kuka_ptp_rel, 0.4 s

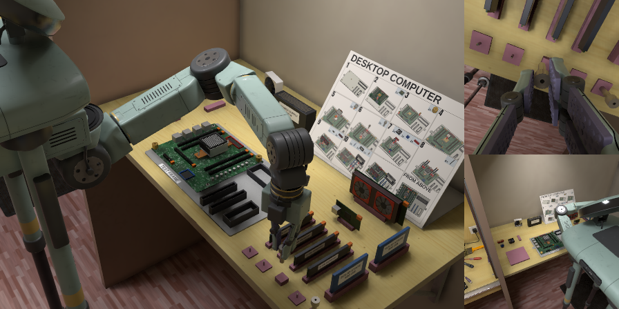R joints 3 110 83 103 69 92 -130, 480 -409 946, 1 -1 -100, 37 -93 1, 15. Torso joints 619. Base. Camera -72 -976 1761, 48 65 -60, 80 -59 0

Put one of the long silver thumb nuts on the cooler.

PTP_REL {A1 -20.80, A2 1.43, A3 -6.30, A4 14.47, A5 -3.93, A6 -1.44, A7 -14.02}
GRIP(8.4)
SET_torso({t1 -0.9})
